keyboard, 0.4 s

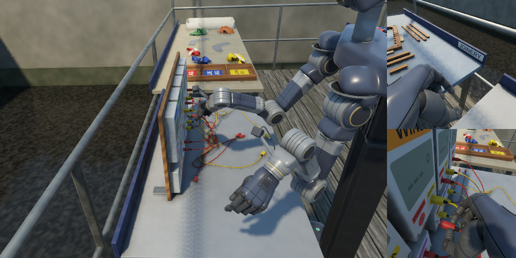R -12 620 1097, -52 85 10, 13 -3 99, 2, tips 19 34 106, 19 57 108, 7 45 62, -10 44 56, -22 42 51. L 84 567 529, -57 79 23, 41 3 91, 15, tips 15 -26 124, 15 -68 126, 6 -44 74, -10 -40 66, -21 -39 59. Base. Camera 809, -2 53 85, 100 3 0

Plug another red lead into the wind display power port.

R> a24 f3 w3 q4 x2 L> x1
